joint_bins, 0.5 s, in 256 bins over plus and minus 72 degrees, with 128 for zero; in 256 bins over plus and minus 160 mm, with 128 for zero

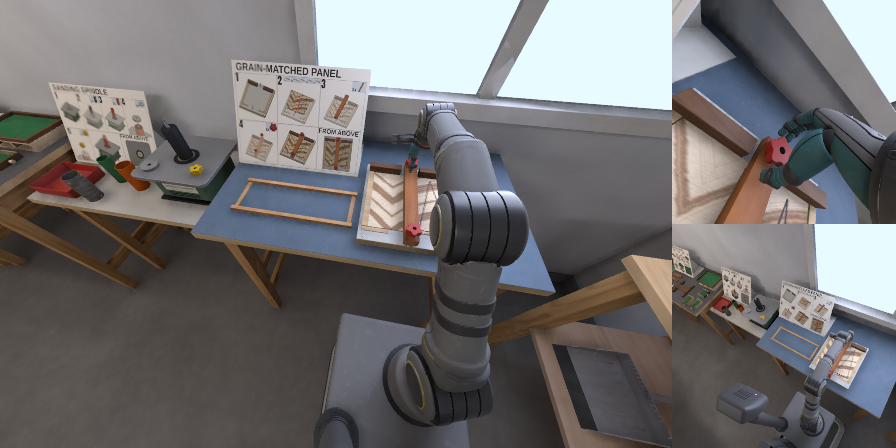R joints -19 26 -18 77 2 43 10, 612 46 927, -3 -1 -100, 99 -11 -2, 51, tips 12 7 104, 20 71 105, 6 71 105. Torso joints 408. Base. Camera 12 173 1371, 59 11 -80, 18 -98 0

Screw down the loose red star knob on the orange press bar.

166 160 166 78 158 182 22 160 128 128 128 128 128 128 128 128 128 128 128 128 128
